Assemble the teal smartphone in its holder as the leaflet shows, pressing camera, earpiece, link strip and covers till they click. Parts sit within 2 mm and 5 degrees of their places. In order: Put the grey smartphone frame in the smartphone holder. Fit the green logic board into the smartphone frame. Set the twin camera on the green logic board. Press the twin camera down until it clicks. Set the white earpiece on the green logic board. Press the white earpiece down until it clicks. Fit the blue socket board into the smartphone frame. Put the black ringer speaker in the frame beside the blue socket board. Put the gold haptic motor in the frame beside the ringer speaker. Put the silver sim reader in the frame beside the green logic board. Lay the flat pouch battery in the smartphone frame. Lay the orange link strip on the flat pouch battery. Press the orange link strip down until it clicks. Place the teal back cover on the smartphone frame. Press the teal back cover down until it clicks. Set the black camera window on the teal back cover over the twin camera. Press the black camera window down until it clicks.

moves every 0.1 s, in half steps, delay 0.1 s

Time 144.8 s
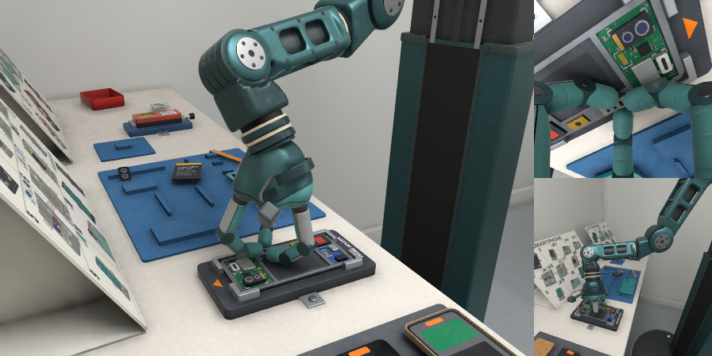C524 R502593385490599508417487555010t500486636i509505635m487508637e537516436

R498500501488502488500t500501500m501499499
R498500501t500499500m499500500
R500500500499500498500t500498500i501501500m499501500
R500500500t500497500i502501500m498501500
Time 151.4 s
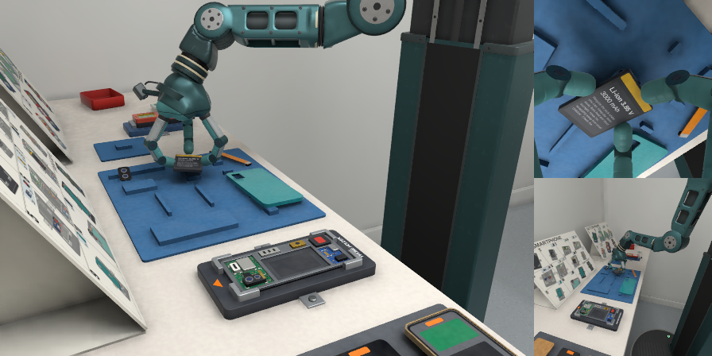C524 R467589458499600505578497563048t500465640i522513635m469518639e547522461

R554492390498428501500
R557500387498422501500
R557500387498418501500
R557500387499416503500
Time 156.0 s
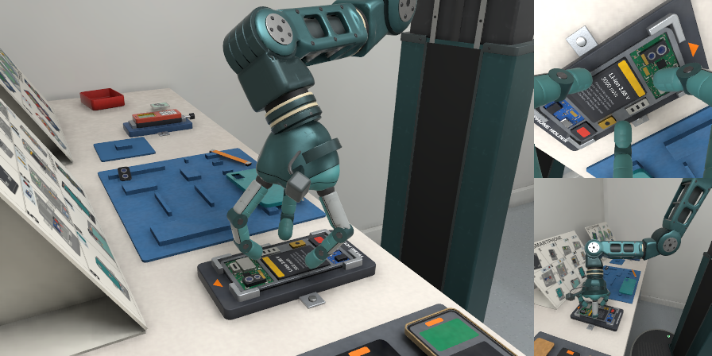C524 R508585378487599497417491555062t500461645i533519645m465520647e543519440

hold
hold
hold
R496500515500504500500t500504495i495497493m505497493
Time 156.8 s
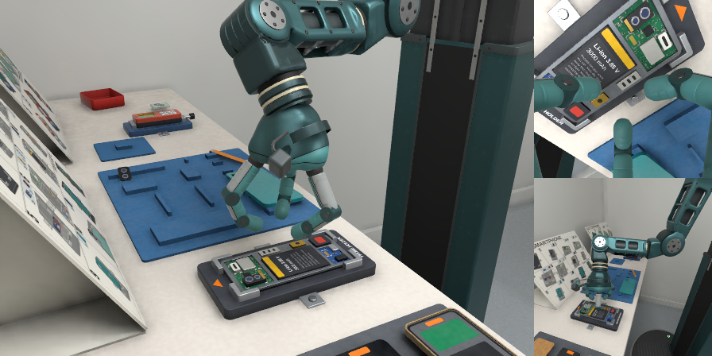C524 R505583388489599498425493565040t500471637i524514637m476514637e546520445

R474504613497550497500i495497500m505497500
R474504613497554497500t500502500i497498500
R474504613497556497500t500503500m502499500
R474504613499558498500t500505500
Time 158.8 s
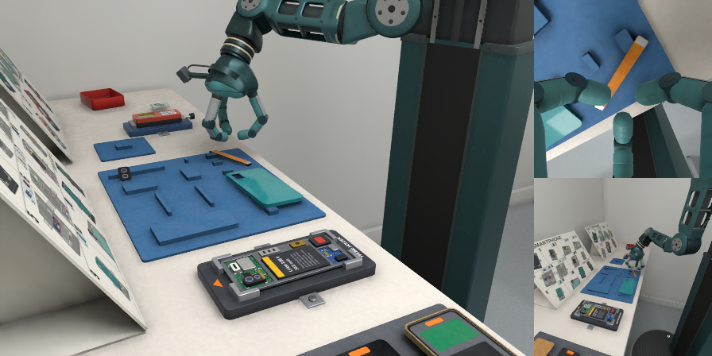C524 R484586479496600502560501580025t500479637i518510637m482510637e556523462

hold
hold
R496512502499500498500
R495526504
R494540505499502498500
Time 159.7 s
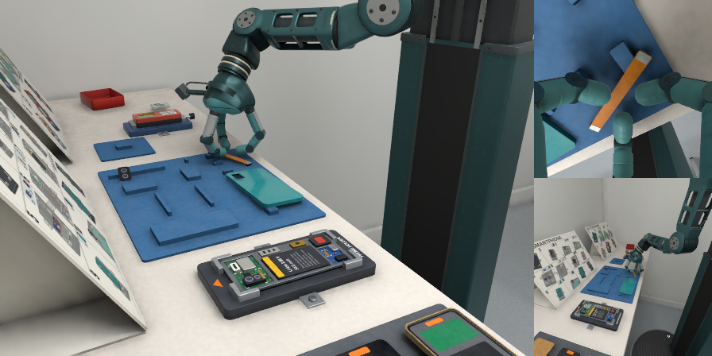C524 R483594480497600501561501580025t500479637i518510637m482510637e552522464

hold
hold
Rt500505500i496497500m505497500
hold
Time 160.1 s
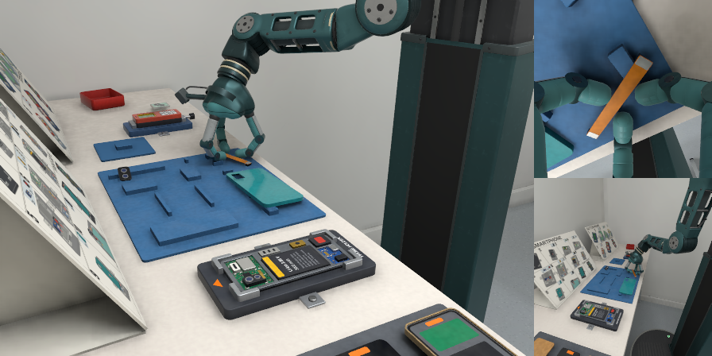C524 R483596480497600501561501580023t500480637i517510637m483510637e552522464

Rt500505500i495497500
Rt500501500i495497500m505497500
Rt500499500i495497500
Ri495497499m505497499
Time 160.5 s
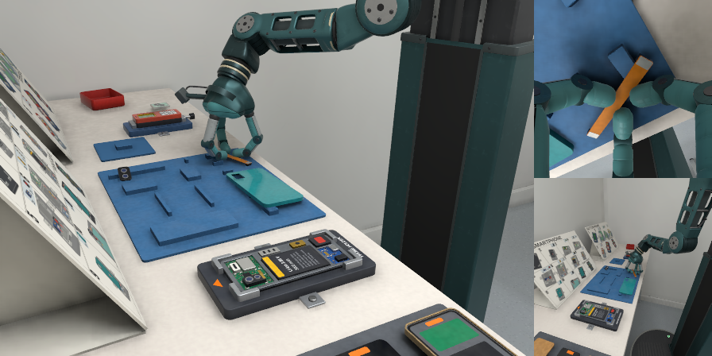C524 R483596480497600501561501580014t500483637i513507637m488507638e552522464

Ri495497499m506497499
Ri495497499m505497499
Ri495497499m505497499
Ri495497500m505497500
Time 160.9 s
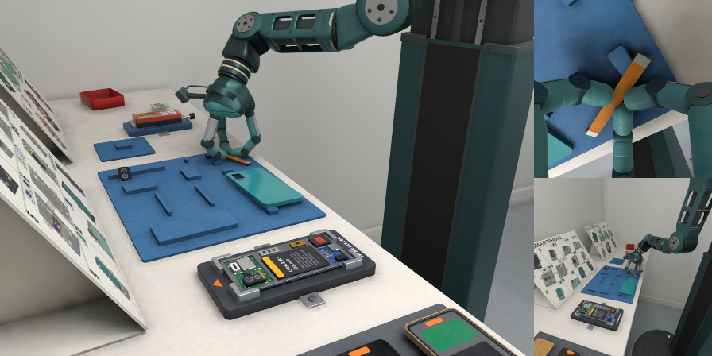C524 R483595480497600501561501580009t500482637i508505637m491505637e552522464

Rt500503499i499499499m502499499
Rt500505498i497498497m504498497
Rt500505497i497498496m504498495
R500506500m504498496
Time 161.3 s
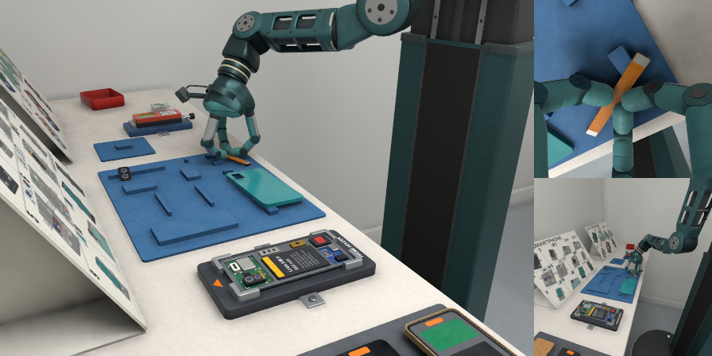C524 R483595480497600501561501580006t500483637i507504636m493504637e552522464

hold
hold
R500490500
R502476495502498499500
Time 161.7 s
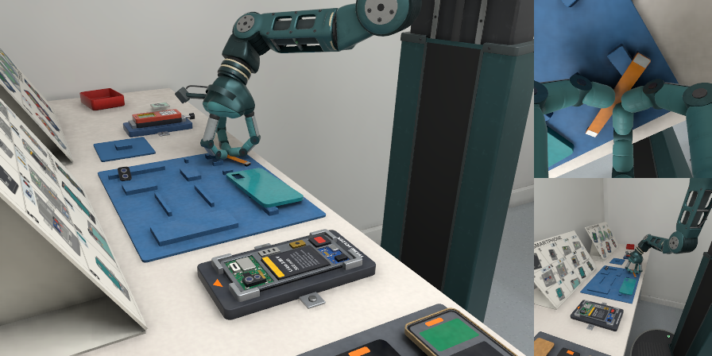C524 R483595480497600501561501580006t500483636i507504636m493504636e552522464

R509460465502488499500
R517456431499478498500
R525468404499470498500
R530486386499464498500
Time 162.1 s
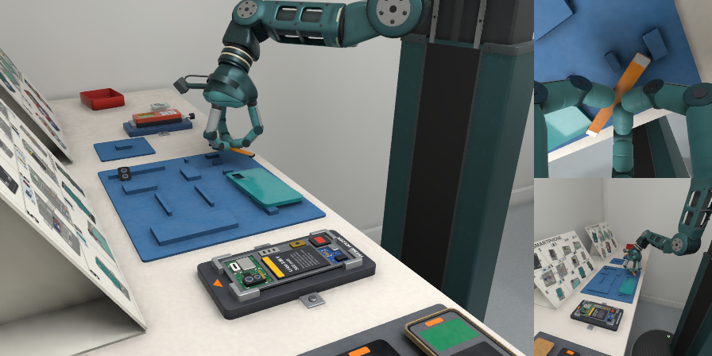C524 R486587469498600501549500587005t500483636i507504636m493504636e558523460

R533496378499460498500
R530500380499460498500
R530500381499458498500
R530502381497458497500
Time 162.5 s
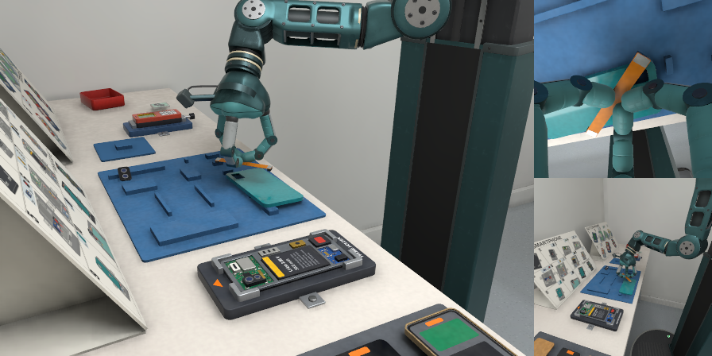C524 R492587444499600501523499597005t500483636i507504636m493504636e563523459

R531500379497456497500
R529500378497456499500
R531500377497456499500
R531502377497458497500
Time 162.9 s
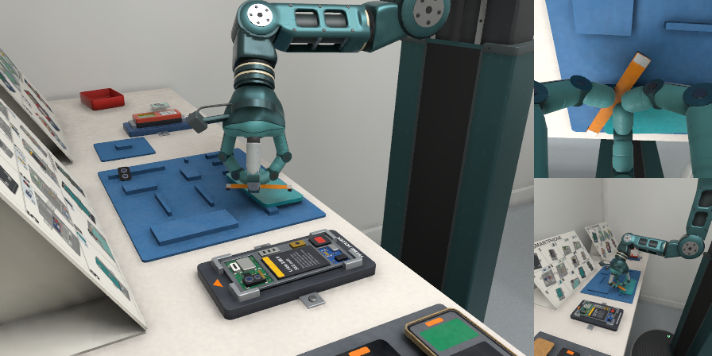C524 R499587419500600501492499600005t500483636i507504636m493504636e560523459

R529500378497460497500
R529500378497462499500
R529502378497464499500
R528508385497468497500
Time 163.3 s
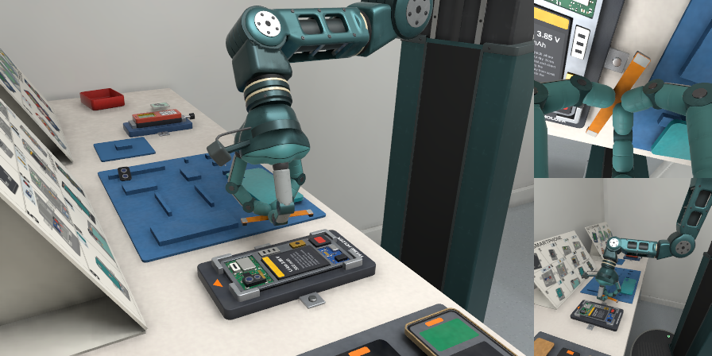C524 R505587398500600501468500595005t500483636i507504636m493504636e553522455

R520518412497478497500
R511526447497488499500
R503518477
R499506494
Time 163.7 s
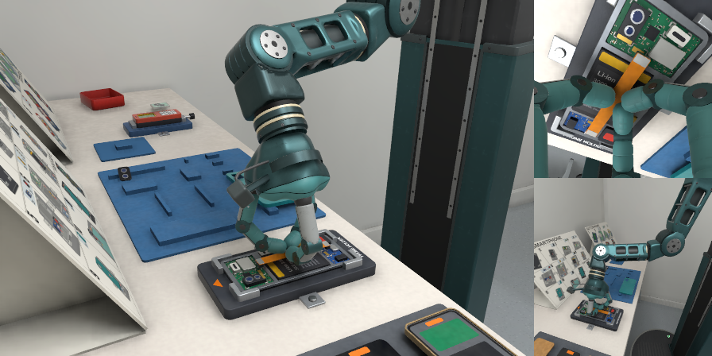C524 R509591382501600500455501589005t500483636i507504636m493504636e545520444

hold
hold
R500502500498500501500
R500504500497500499500
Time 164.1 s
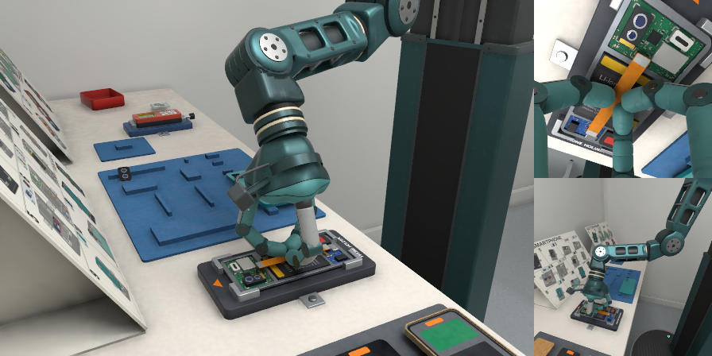C524 R509591382501600499455502589005t500483636i507504636m493504636e545520444

R500506500
R498506501
hold
Rt500503499
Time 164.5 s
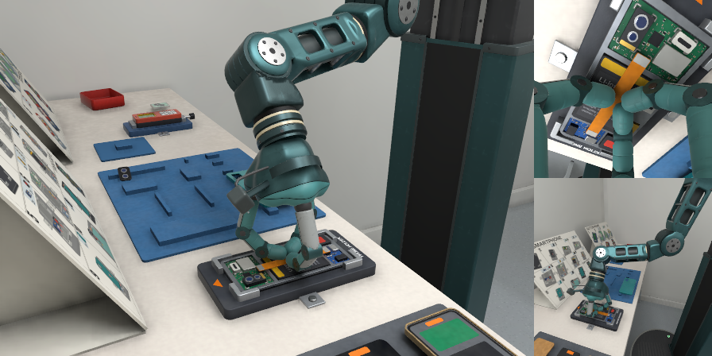C524 R509592382502600498455503589005t500483636i507504636m493504636e545520444

Rt500501500i501500499m500500499
Rt500497500i508504500m493504500
Rt500494501i512507501m488507501
Rt500494501i513507501m488507501
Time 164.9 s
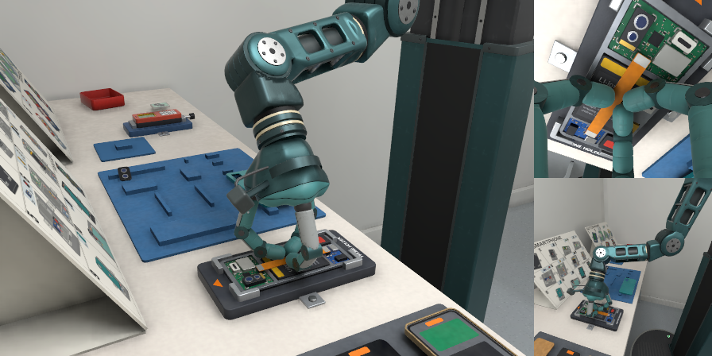C524 R509592382502600498455503589011t500482636i510506635m490506635e545520444

Ri508505501
Rm495503501
Ri503501501
hold
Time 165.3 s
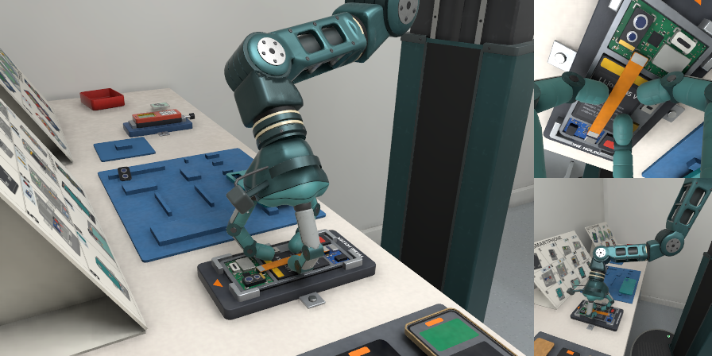C524 R509592382502600498455503589029t500477637i520511636m480511636e545520444

R500494500
R500488500
R500478500i499500500
R500470500t500497500i502501500m498501500
R500468500t500492500i506503500m494503500
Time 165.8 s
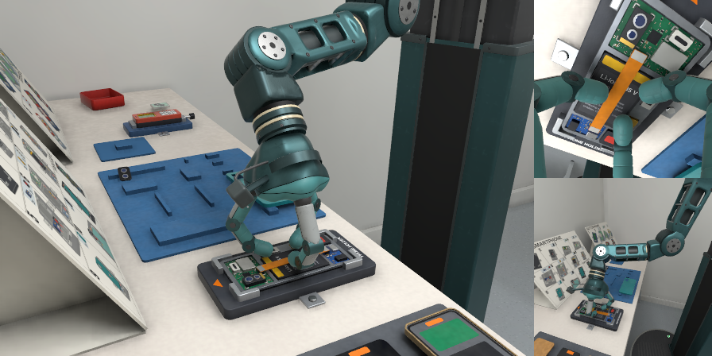C524 R509590382502600498455503589031t500477637i521512637m479512637e545520445

R500472500
R500484500
R500494500
hold
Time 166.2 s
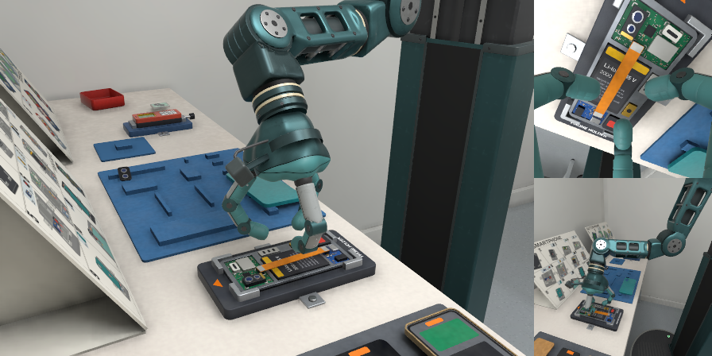C524 R509584382502600498455503589044t500469637i526515637m474515637e546521445

hold
R500498500t500496504i505503506m494503506
R500496500t500491511i508504512m492505512
R501492497t500485515i511506513m489507513
R505490496t500482511i516509510m484509510
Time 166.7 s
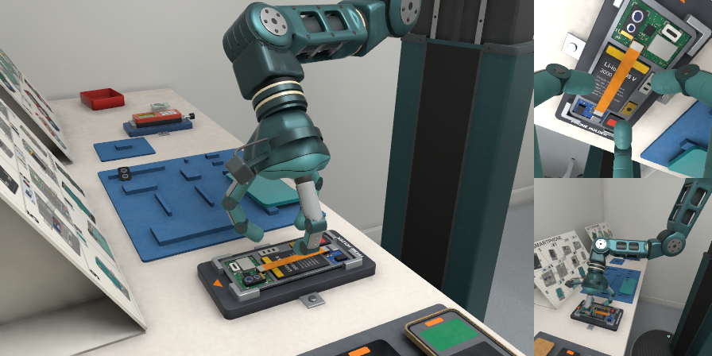C524 R509584382502600498455503589059t500462644i533519645m467519645e546521445

R506492493498498501500
R508496492
R509498491500498500500
R509498491t500499500
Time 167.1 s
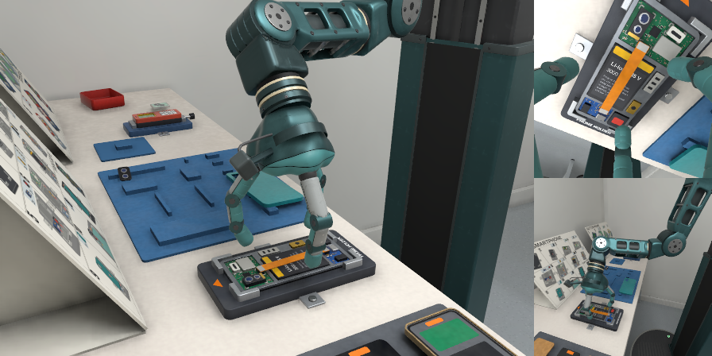C524 R510582380502600497454503589090t500447653i546527653m454527653e546521445

R509498490500498500500t500499500
R509500490
R509500490
R509500490500498500500
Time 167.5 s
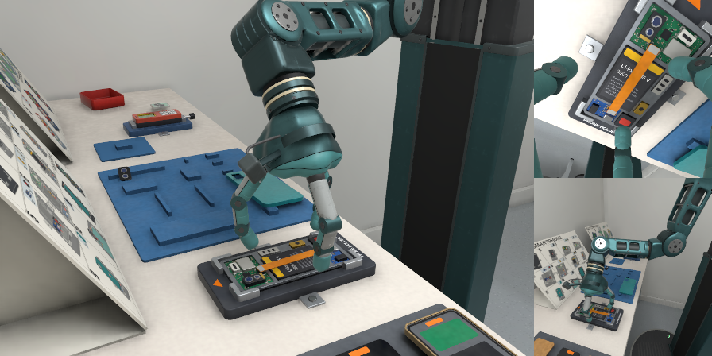C524 R512582378502600498453503588091t500446653i547527653m453527653e547520445

R509502490
R507502490
R508504492500498500500
R508506492
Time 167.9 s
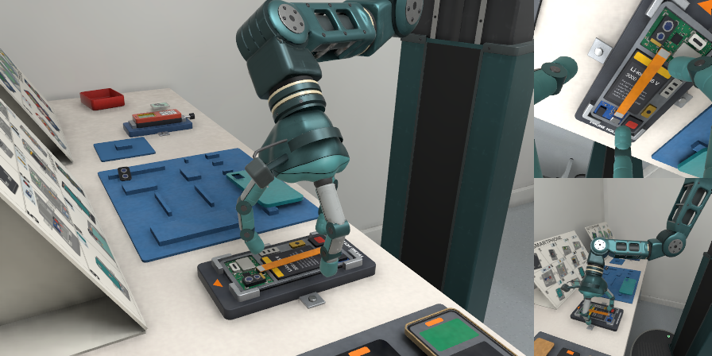C524 R513582376501600498452503588091t500446653i547527653m453527653e547520444

R506510493
R504510494
R503512497497498499500
R502512499
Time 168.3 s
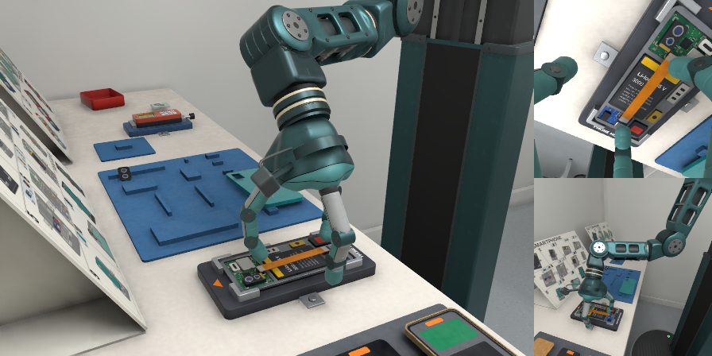C524 R515585375502600497451503587091t500446653i547527653m453527653e547520443

R501512502500500500500
R500512500
R500508500
R500504500
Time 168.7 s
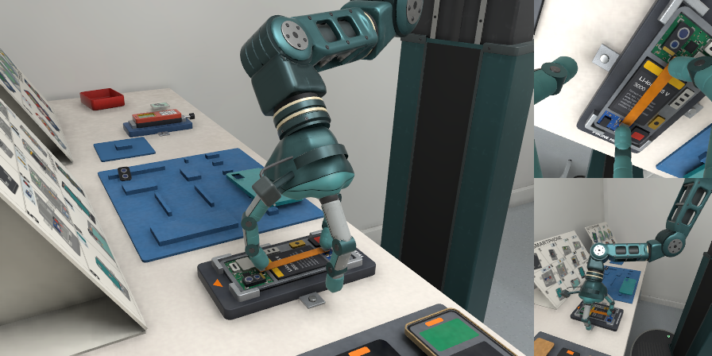C524 R515587375502600497451503587091t500446653i547527653m453527653e546520443

R500504500500504500500
R500506500500508500500
R501510502499508498500
R502514504
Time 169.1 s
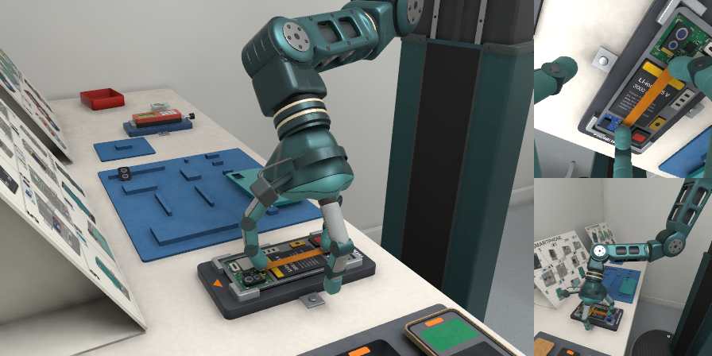C524 R515587375501600497454503589091t500446653i547527652m453527652e547520443

R505522506
R506528508
R507534510
R507538510m500500501
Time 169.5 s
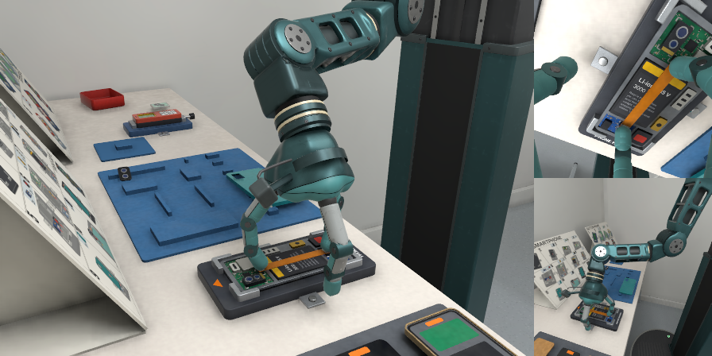C524 R515588375501600497455503589092t500446653i547527652m454527651e547520443

Rm500500502
hold
R503526507i499499502
R502514504m499501504
